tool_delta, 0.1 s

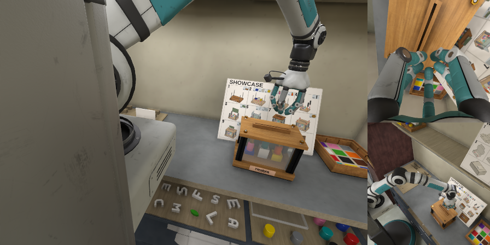R 400 238 611, 0 100 0, 77 0 64, 20, tips 0 -18 146, 17 -6 146, 11 15 147, -11 15 147, -18 -5 147. Base. Camera 486, 3 46 89, 100 -6 0

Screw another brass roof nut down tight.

R509498502500500475500t500500500i500500500m500500500r500500500l500500500
